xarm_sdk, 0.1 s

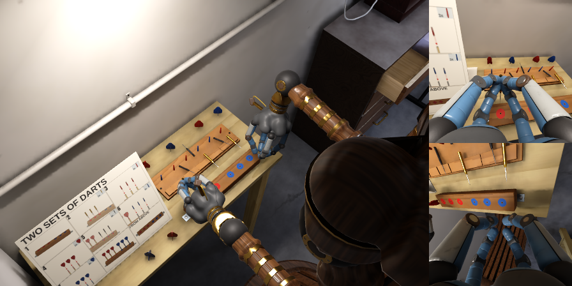R 487 -151 109, -10 38 -92, -79 -59 -16, 22, tips 0 -21 179, 20 0 179, 0 20 179, -20 0 179. L 560 139 134, 89 -17 -42, 21 -68 70, 1, tips 0 11 179, 11 0 180, 1 -10 179, -11 1 179. Base. Camera 46 576 1431, 37 -40 -84, -70 -71 3
right.set_servo_cartesian([486.8, -151.0, 108.9, -170.4, 20.9, -50.0])
right.set_gripper_position(94)
right.move_thumb(0.0, -20.7, 178.9)
right.move_index(20.0, -0.4, 178.7)
right.move_middle(0.0, 20.5, 179.0)
right.move_ring(-20.0, -0.4, 178.7)
left.set_servo_cartesian([560.4, 139.4, 133.6, 121.1, -35.0, 60.3])
left.set_gripper_position(6)
left.move_thumb(0.0, 10.7, 178.6)
left.move_index(11.1, 0.0, 179.5)
left.move_middle(0.5, -10.4, 179.1)
left.move_ring(-11.2, 0.7, 178.9)
base.move(0.0, 0.0, 0.0)

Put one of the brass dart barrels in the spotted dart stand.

right.set_servo_cartesian([487.0, -150.9, 108.9, -170.5, 20.8, -50.0])
right.set_gripper_position(93)
right.move_thumb(0.0, -20.4, 178.9)
right.move_index(20.3, -0.5, 178.9)
right.move_middle(0.0, 20.8, 179.1)
right.move_ring(-20.3, -0.5, 178.9)
left.set_servo_cartesian([537.1, 138.7, 132.0, 107.2, -39.1, 71.5])
left.set_gripper_position(0)
left.move_thumb(0.0, -1.0, 171.8)
left.move_index(-8.2, 0.1, 167.9)
left.move_middle(0.4, 8.0, 167.7)
left.move_ring(7.1, -0.3, 167.6)
